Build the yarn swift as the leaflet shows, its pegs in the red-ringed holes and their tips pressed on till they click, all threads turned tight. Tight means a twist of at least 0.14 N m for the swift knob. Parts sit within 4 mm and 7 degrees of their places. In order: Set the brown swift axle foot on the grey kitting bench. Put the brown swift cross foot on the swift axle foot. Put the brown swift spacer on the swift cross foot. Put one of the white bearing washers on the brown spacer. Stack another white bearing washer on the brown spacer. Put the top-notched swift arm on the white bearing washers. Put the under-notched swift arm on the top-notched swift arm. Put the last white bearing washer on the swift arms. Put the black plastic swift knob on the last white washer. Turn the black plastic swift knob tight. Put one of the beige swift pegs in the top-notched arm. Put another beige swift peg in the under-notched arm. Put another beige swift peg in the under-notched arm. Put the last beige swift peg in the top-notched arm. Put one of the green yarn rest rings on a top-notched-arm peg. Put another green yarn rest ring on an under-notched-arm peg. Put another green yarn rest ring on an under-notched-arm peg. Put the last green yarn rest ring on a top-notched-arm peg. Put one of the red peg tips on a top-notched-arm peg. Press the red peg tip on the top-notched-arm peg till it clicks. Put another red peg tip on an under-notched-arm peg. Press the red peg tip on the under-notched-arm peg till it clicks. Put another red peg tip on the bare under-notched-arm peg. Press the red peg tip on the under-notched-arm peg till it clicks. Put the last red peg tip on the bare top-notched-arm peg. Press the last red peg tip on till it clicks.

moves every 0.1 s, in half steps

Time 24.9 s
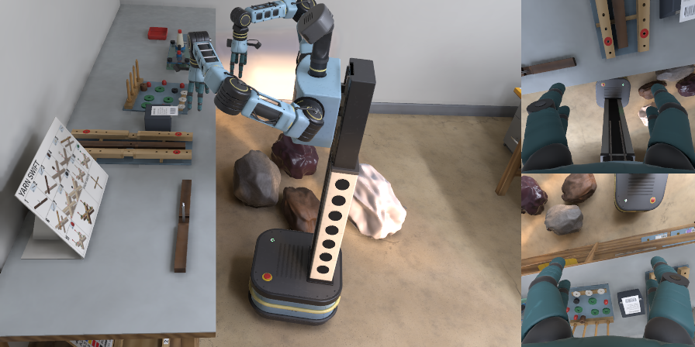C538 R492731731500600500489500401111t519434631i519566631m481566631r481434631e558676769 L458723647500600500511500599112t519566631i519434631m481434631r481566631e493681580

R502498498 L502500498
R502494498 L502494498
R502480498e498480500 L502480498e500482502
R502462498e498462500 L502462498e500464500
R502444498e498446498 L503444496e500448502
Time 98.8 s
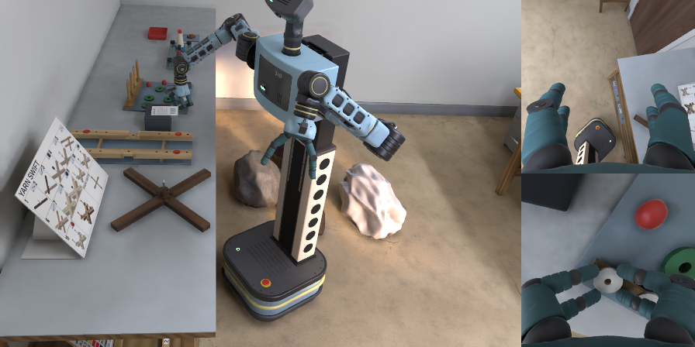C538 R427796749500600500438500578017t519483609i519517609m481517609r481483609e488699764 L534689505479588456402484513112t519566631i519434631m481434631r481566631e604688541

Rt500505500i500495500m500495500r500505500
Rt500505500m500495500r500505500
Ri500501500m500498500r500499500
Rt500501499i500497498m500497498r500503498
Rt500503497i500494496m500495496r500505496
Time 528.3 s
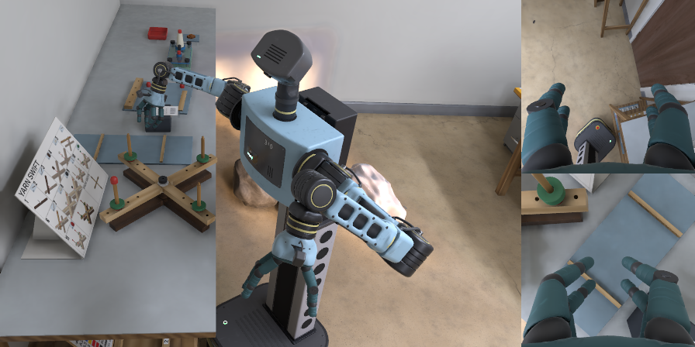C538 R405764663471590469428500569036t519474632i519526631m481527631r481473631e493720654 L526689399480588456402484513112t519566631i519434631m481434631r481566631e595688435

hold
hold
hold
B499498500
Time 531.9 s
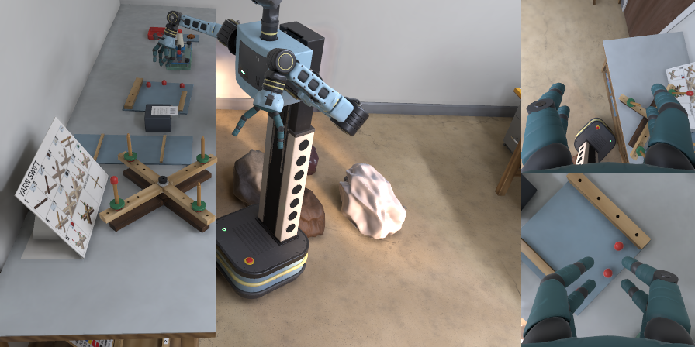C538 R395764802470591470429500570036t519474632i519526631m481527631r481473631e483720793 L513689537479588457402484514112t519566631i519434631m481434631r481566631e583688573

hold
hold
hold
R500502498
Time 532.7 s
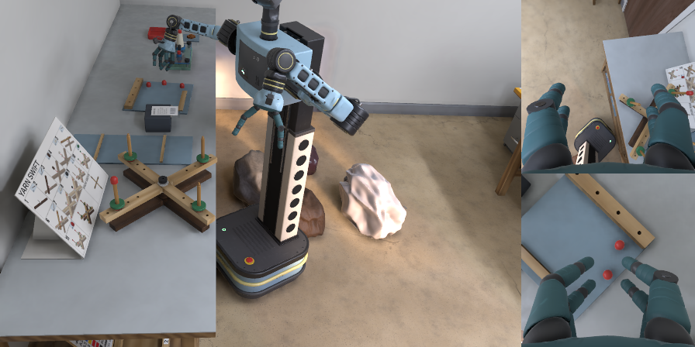C538 R395771802470591470428500570036t519474632i519526631m481527631r481473631e483721793 L513689538479588457402484514112t519566631i519434631m481434631r481566631e583688573

R499562496
R499550496
R500532498
hold
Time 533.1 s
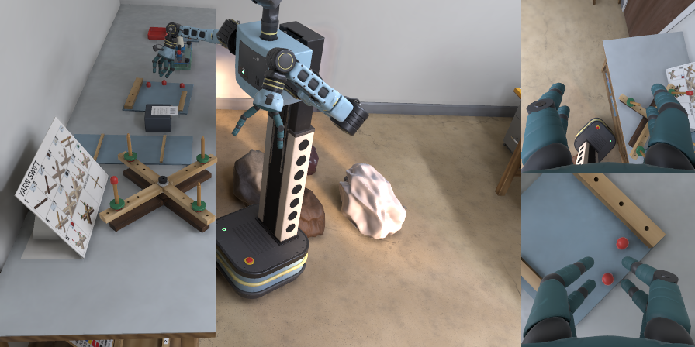C538 R394779801471591469428500569036t519474632i519526631m481527631r481473631e482724791 L513689538479588457402484514112t519566631i519434631m481434631r481566631e583688573

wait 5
R500498498
hold
hold
hold
R502516498
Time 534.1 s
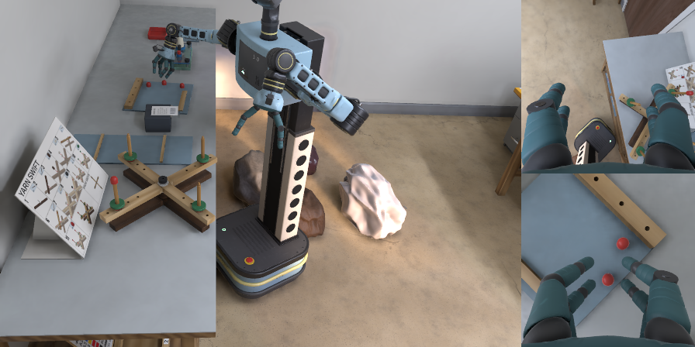C538 R394779801471591470428500569036t519474632i519526631m481527631r481473631e482724791 L513689538479588457402484514112t519566631i519434631m481434631r481566631e583688573

R502534498e499492504
R502546500
R502546502
R502536500
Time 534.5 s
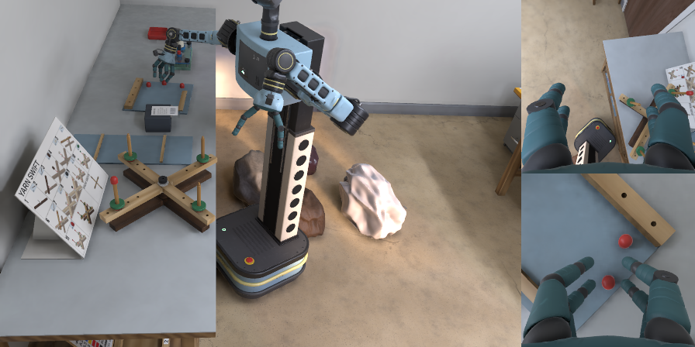C538 R394786801471591469428500569036t519474632i519526631m481527631r481473631e481724791 L513689538479588457402484514112t519566631i519434631m481434631r481566631e583688573

R502526500t500506500i500495500m500494500r500505500
R502516500
R502510500t500506500i500495500
Rt500506500i500495500m500494500r500505500
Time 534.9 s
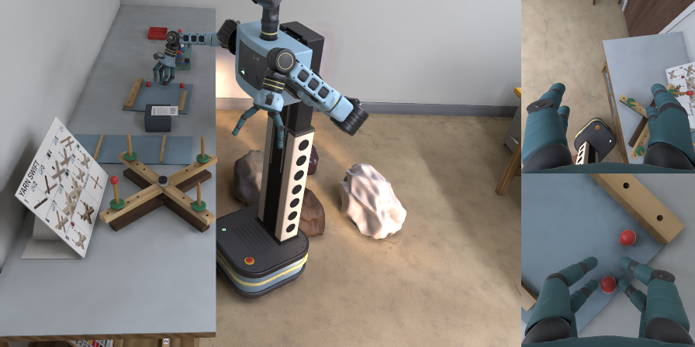C538 R394789801471591470428500569027t519479632i519522631m481522631r481478631e481724791 L513689538479588457402484514112t519566631i519434631m481434631r481566631e583688573

Rt500506500i500495500m500494500r500505500
Rt500506500i500495500m500494500
Rt500506500i500495500m500494500r500505500
Rt500506500i500495500m500499500r500499500
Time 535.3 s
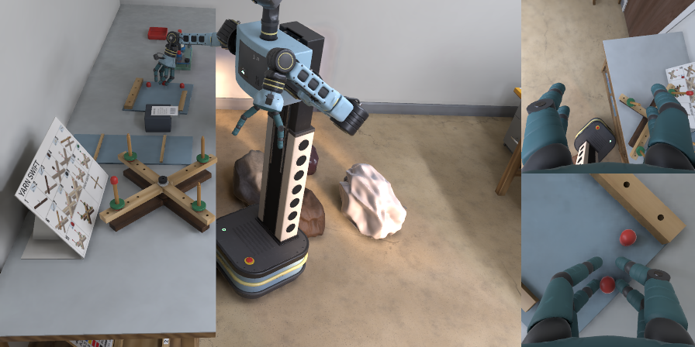C538 R394790801471591470428500569014t519486632i519517631m481517632r481481631e481724791 L513689538479588457402484514112t519566631i519434631m481434631r481566631e583688573

Rt500506500i500495500
Rt500506500i500495500m500500499
Rt500506500i500495500r500501500
Ri500495500r500501500
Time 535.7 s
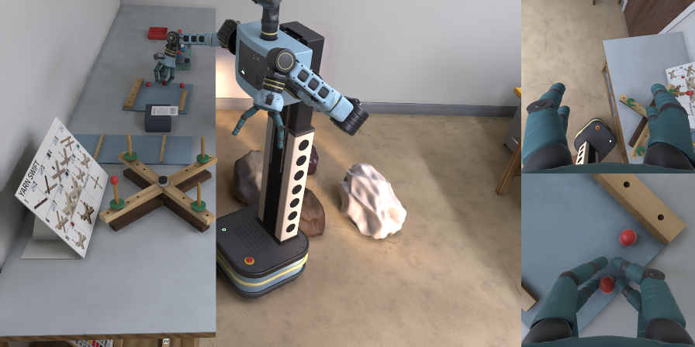C538 R395790801471591470428500569002t519493632i519511631m481518631r481479631e481724791 L513689538479588457402484514112t519566631i519434631m481434631r481566631e583688573

Ri500495500
Ri500495500
Rt500503499i500497499m500496499r500504499
Rt500506497i500494497m500492498r500508498
Rt500505497i500496497m500494498r500506498
Rt500505498i500495497m500494498r500506498
hold
R500494500
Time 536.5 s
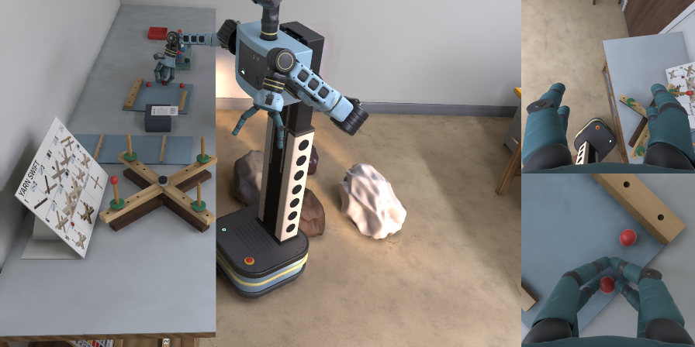C538 R395790801471591470428500569000t519496631i519509631m481516631r481481631e481724791 L513689538479588457402484514112t519566631i519434631m481434631r481566631e583688573

R500482500
R500464498
R501446494t500503498i500495498
R503434474
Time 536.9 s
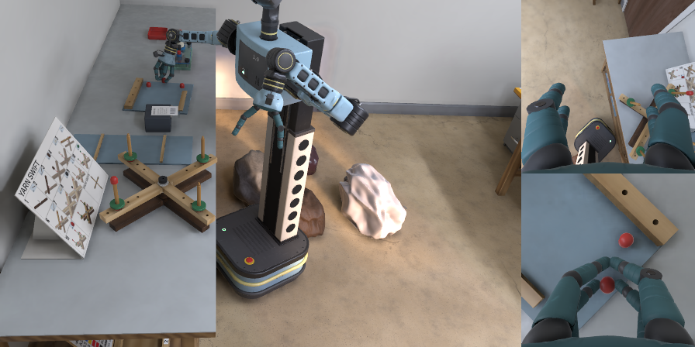C538 R394785801471591470428500569000t519497631i519509631m481516631r481481631e482723792 L513689538479588457402484514112t519566631i519434631m481434631r481566631e583688573

R505428446
R505432415500498500500e527456518
R504444389t500503499e523450519
R505456371498496500500e516460513
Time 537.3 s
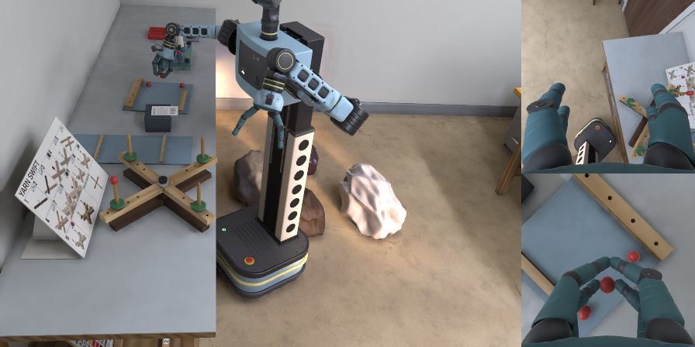C538 R395774789471591470428499569000t519496631i519509631m481516631r481481631e486716794 L513689538479588456402484514112t519566631i519434631m481434631r481566631e583688573

R507460361498496500500i500496498e507476507
R508462359498496500500e497488504
R508462359498496500500t500502498e487490504
R508462359498496500500e475492503
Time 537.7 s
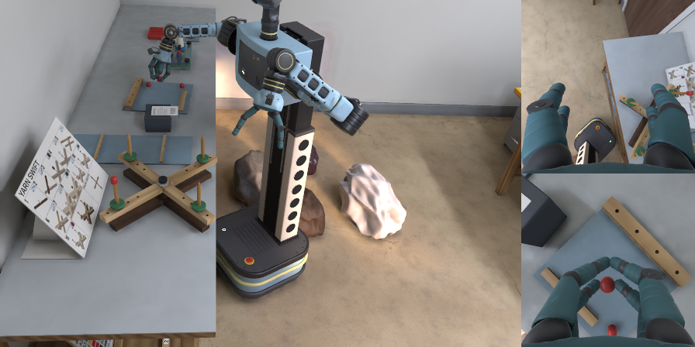C538 R395767766472591470426499568000t519496631i519509631m481516631r481481631e486713796 L513689537479588456402484514112t519566631i519434631m481434631r481566631e583688573

R507462361498496500500e464488505
R507462361498496500500e450486504
R505462360e436488502
R505462360498496500500e423486497
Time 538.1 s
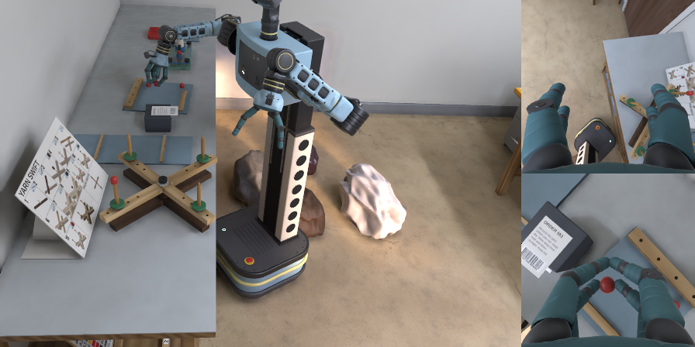C538 R396761743472591470425499566000t519496630i519509630m481516631r481481631e479711796 L513689537479588457402484514112t519566631i519434631m481434631r481566631e583688573

R505462360498496502500e410482490
R507462361e401472486
R507462361498496502500e389464476
R507462361498496500500e378452466
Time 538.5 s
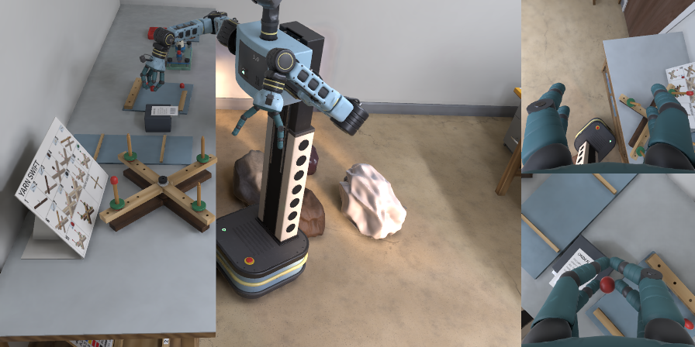C538 R397755720472591469424499565000t519496630i519509630m481516631r481481631e462707794 L513689537479588457402484514112t519566631i519434631m481434631r481566631e583688573

R507460363t500502499
R507460363498496500500
R507460361
R507460361498496500500
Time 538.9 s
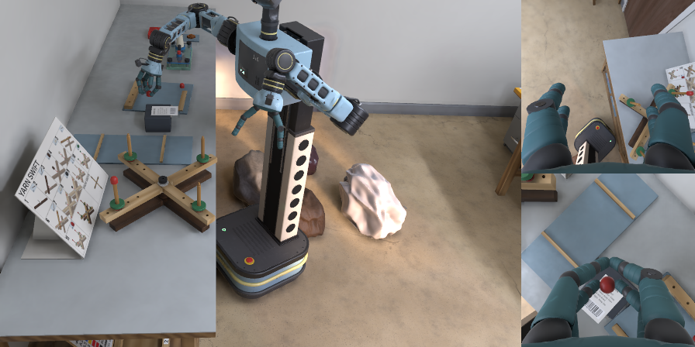C538 R398749697473591468423500564000t519496630i519509630m481516631r481481631e441695785 L513689537479588456402484514112t519566631i519434631m481434631r481566631e583688573

R507462361
R507460361498496502500e410418378
R507460361498496502500
R505460360498496502500
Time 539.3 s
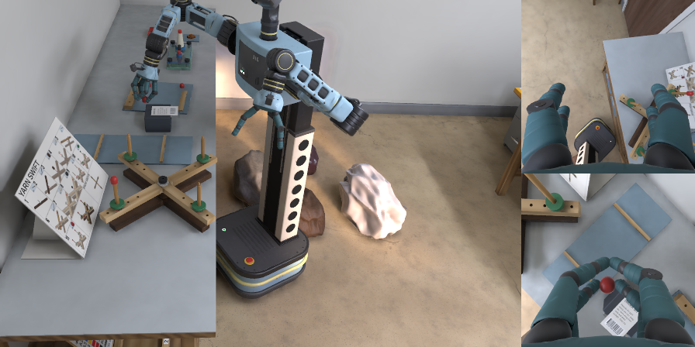C538 R398743674474591468422500562000t519496630i519509630m481516631r481481631e425682766 L513689537479588456402484514112t519566631i519434631m481434631r481566631e583688573

R507460361
R507460361498496500500
R507460361
R507462363498496502500e488466367
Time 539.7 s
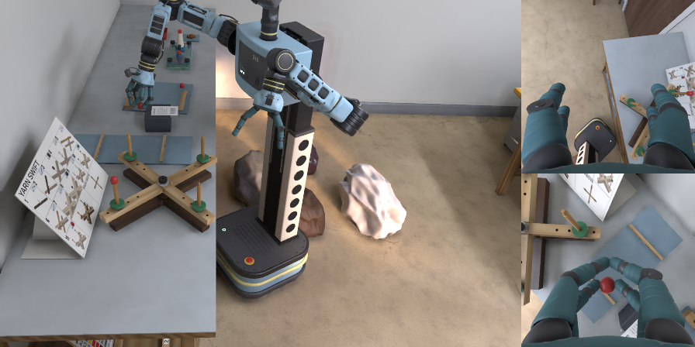C538 R399737651475591468421500561000t519496630i519509630m481516631r481481631e418674744 L513689537479588457402484514112t519566631i519434631m481434631r481566631e583689573

R506464365i500497498
R505482385
R504510419498498502500
R501524455i500497499
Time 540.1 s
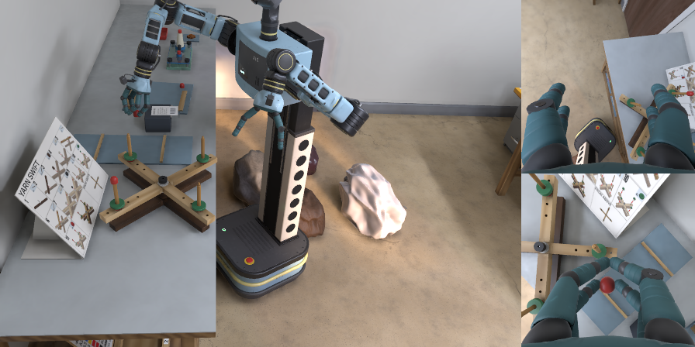C538 R400734631475591468420499560000t519496630i519509630m481516631r481481631e417671725 L513689537479588457402484514112t519566631i519434631m481434631r481566631e583689573

R500522482
hold
hold
R500498502
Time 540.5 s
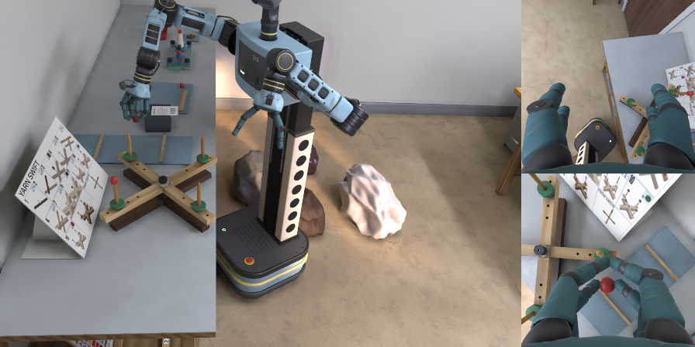C538 R400737628475591467420500559000t519496630i519509630m481516631r481481631e417672722 L513689537479588457402484514112t519566631i519434631m481434631r481566631e583689573

R500498502
hold
hold
R499498506
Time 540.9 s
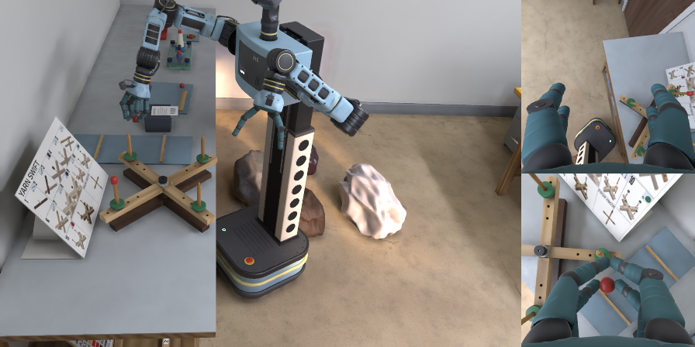C538 R400737628475591467420500559000t519496630i519509630m481516631r481481631e417672722 L513689537479588457402484514112t519566631i519434631m481434631r481566631e583689573

hold
R499498506
hold
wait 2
R495504485
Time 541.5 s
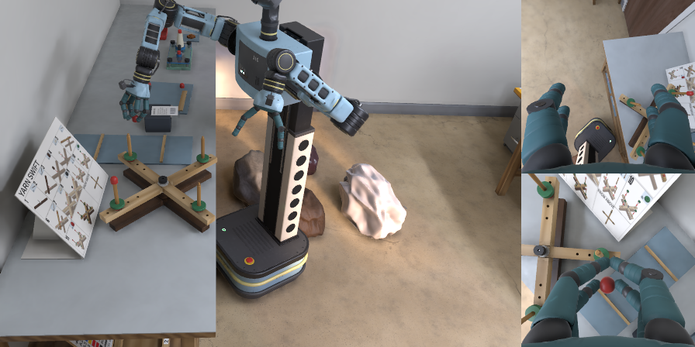C538 R400736628475591467420500559000t519496630i519509630m481516631r481481631e417672722 L513689537479588457402484514112t519566631i519434631m481434631r481566631e583689573

R489508465498500500500
R484512448
R483512442
R484512446
